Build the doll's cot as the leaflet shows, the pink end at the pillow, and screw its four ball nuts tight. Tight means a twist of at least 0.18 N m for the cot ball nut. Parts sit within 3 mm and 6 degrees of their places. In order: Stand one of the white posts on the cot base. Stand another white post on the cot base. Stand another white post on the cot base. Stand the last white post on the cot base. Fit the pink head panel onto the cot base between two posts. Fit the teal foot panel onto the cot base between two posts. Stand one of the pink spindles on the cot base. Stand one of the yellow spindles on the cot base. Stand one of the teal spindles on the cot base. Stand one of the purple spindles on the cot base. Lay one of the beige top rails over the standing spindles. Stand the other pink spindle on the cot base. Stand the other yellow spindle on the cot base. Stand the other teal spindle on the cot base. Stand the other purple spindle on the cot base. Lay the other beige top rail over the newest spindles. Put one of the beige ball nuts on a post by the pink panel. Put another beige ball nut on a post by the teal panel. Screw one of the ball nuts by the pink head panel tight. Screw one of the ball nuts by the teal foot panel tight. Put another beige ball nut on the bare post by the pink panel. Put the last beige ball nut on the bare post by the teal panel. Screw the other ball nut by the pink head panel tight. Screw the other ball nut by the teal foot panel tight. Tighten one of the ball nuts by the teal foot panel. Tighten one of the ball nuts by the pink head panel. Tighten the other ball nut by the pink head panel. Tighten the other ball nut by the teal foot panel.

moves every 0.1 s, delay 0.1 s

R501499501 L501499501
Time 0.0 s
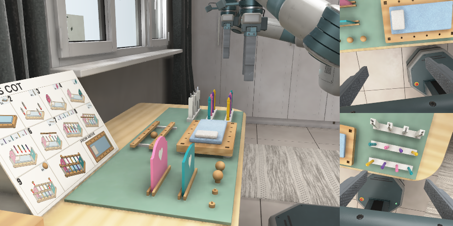C515 R563522595500600500519500598128e593482670 L558529476500600500519500598128e584499405

B501503500
B502511499
B505522497
B508532496
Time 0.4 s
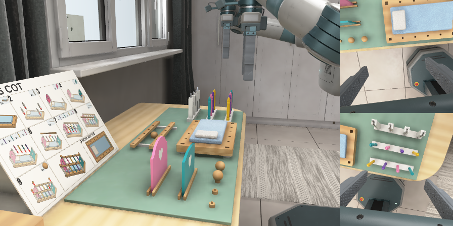C515 R562522594500600500519500598128e593482668 L556528475500600500519500598128e583499404

B510542496
B511550495
B513556494
B514560493
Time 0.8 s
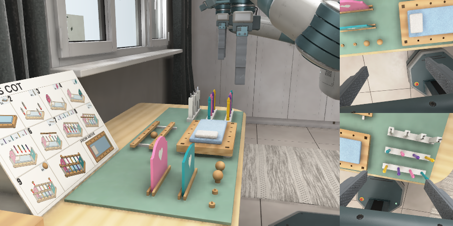C515 R554522577500600500521500598128e587482653 L547529458500600500521500598128e573499389

B515563493
B515564493
B514563493
B514559493
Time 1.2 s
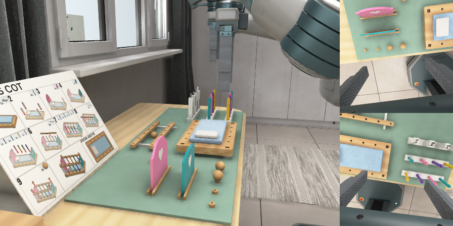C515 R543522553500600500523500597128e578482629 L533529434500600500523500597128e558499365

B513554494
B511548495
R502500502 B509541496
B507531497
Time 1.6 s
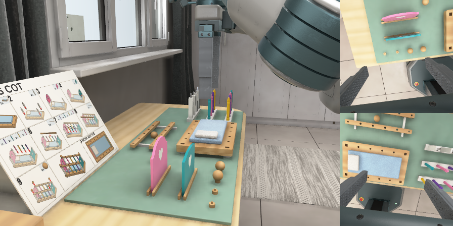C515 R533522534500600500525500597128e569482608 L521529415501600500525500597128e545499345

B505521498
B502510499
hold
hold
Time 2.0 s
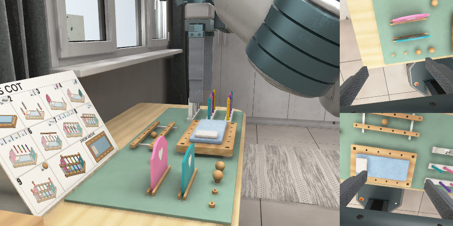C515 R530522527500600500525500597128e566482600 L518529409501600500525500597128e539499337

hold
hold
hold
hold
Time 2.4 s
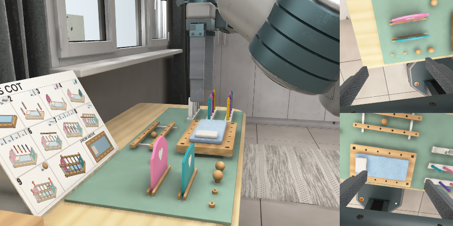C515 R530522528500600500525500597128e565482600 L518529409500600500525500597128e540499337

hold
R500503510500500500492e507497507
R499508520500500500471e516493515
R496515539e531486527
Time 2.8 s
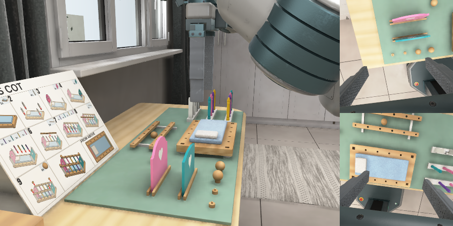C515 R530523529500600500525500597105e566482600 L518529409500600500525500597128e540499337

R494522557500500500476e542488536
R492527571e546500540
R491531578499500501477
R490534580
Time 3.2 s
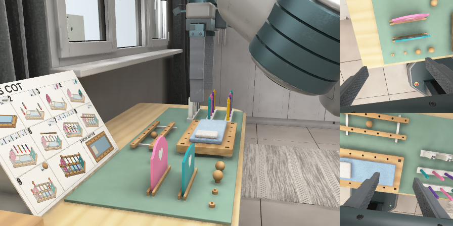C515 R528530546501600500525500597060e577478610 L518529409500600500525500597128e539499337

R491537578500500501488
R492544568
R494551554e522528517
R497548536
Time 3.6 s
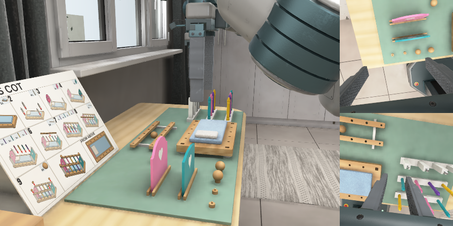C515 R524543570500600499525501597040e590487621 L518529409500600500525500597128e540499337

R499539519
R500524508
hold
hold
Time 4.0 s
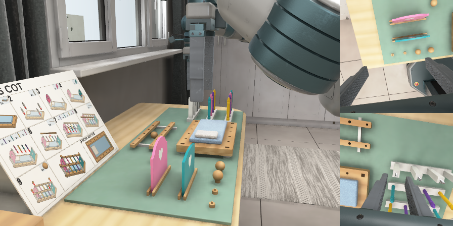C515 R523555577500600500525500597040e594494624 L518529409500600500525500597128e540499337

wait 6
R502498500
hold
hold
R501499500
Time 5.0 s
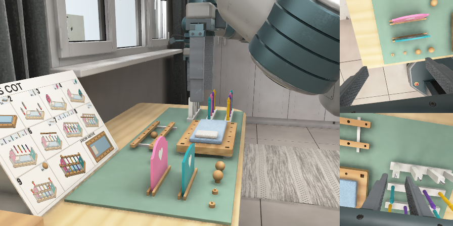C515 R524555577500600500525500597040e594494624 L518529409500600500525500597128e539499337

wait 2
R501508499
R500519499
R500534499
R500544499
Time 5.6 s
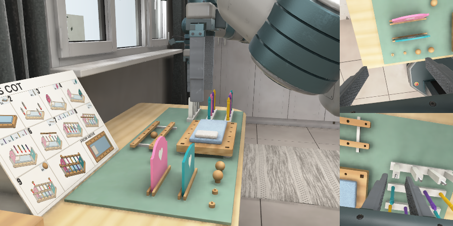C515 R524557577500600500525500597040e594495624 L518529409500600500525500597128e539499337

R500544499
R500537499
R501523500
R501512500
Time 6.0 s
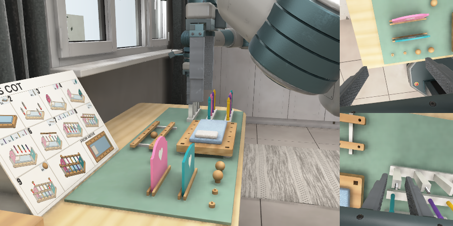C515 R523571576500600500525500597040e594502624 L518529409500600500525500597128e539499337

hold
R501501500500500500460
hold
R501499500
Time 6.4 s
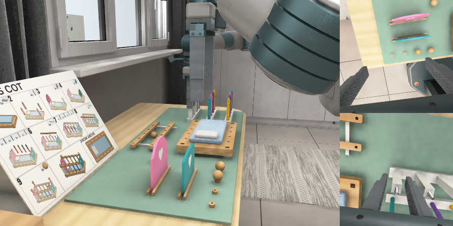C515 R523574576500600500525500597028e594504624 L518529409500600500525500597128e539499337

hold
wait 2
R501490500
R501480499
R500464496e496481498 Le499502501
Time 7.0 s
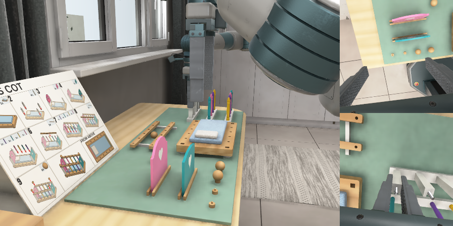C515 R523574576500600500525500597017e594503624 L518529409500600500525500597128e539499337

R499453490
R497456472
R495466453
R492478436
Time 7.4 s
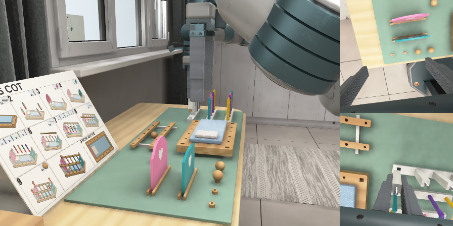C515 R523561573500600500525500597017e592497623 L518529409500600500525500597128e539499337

R490486425e451488465
R490490420
R490491417
R490492416
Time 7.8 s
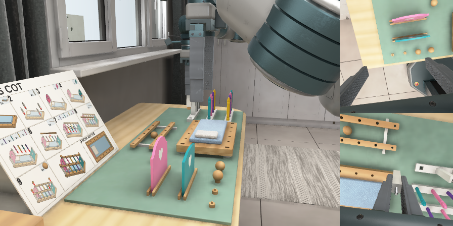C515 R519556551500600500525500597017e577493613 L518529409500600500525500597128e539499337

R490492416
R490492416
R490492417e454492437
R490492417e458491435
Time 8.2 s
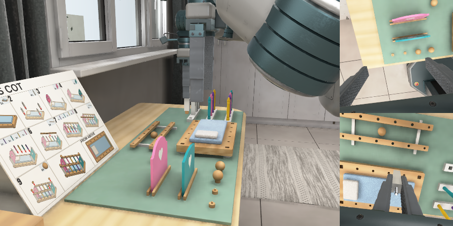C515 R516553524500600500525500597017e561491596 L518529409500600500525500597128e539499337

R490492417
R491494420
R491499426
R493514442
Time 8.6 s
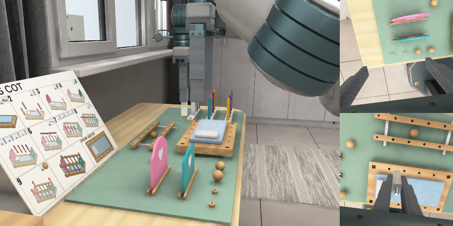C515 R512551498501600501525499597017e548488575 L518529409500600500525500597128e539499337

R496529461
R499535479
R500531492
R501520497
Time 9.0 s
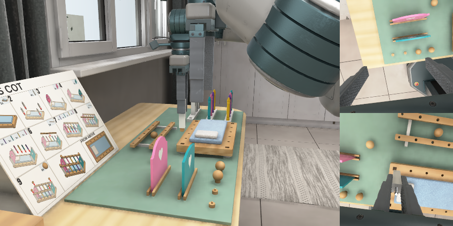C515 R510558482500600500525499597017e542492561 L518529409500600500525500597128e539499337

hold
hold
hold
hold
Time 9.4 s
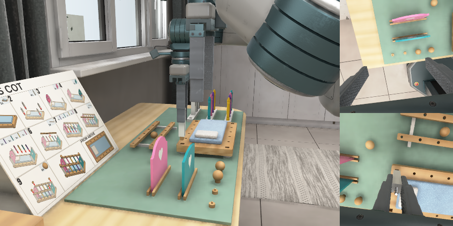C515 R510563481500600500525500597017e542495561 L518529409500600500525500597128e539499337

hold
hold
hold
R502499502
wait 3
